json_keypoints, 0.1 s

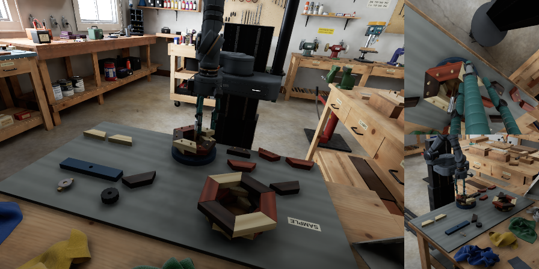R 337 -55 99, 1 0 -100, -100 10 -1, 62. Base. Camera 1058 161 459, -85 -26 -47, -33 94 8
{"arm": {"points": [335.8, -54.4, 218.6, 377.3, -58.4, 98.9, 295.9, -50.6, 98.3]}, "base": [0.0, 0.0, 0.000]}

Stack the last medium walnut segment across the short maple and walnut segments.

{"arm": {"points": [330.0, -43.0, 237.5, 371.9, -43.4, 117.8, 290.2, -42.6, 117.1]}}
